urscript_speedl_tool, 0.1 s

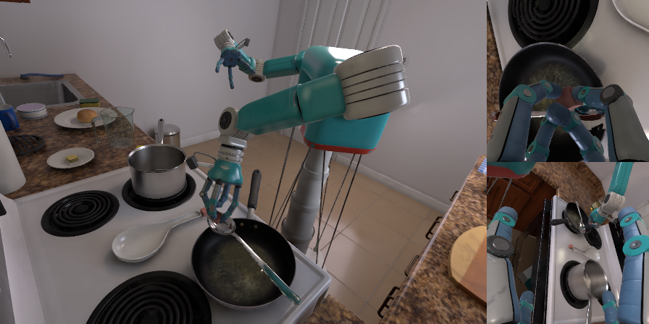R -10 206 1017, 29 39 -88, -95 -2 -32, 126, tips 0 -73 123, 72 0 123, 0 72 123, -72 0 123. L -22 414 445, -14 87 -48, -94 3 33, 18, tips 0 15 122, 18 0 123, 0 -16 127, 15 0 95. Camera 551, 5 52 85, 100 -10 0

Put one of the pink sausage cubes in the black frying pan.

speedl(in_tool([0.000, 0.000, 0.000, 0.00, 0.00, 0.00]), a=5) # right
rq_move(0) # right
set_thumb([0.000, 0.000, 0.000]) # right
set_index([0.000, 0.000, 0.000]) # right
set_middle([0.000, 0.000, 0.000]) # right
set_ring([0.000, 0.000, 0.000]) # right
speedl(in_tool([0.141, -0.123, 0.125, 0.07, -0.25, -0.24]), a=5) # left
rq_move(248) # left
set_thumb([0.000, 0.000, 0.000]) # left
set_index([0.000, 0.000, 0.000]) # left
set_middle([0.000, 0.000, 0.000]) # left
set_ring([0.000, 0.000, 0.000]) # left
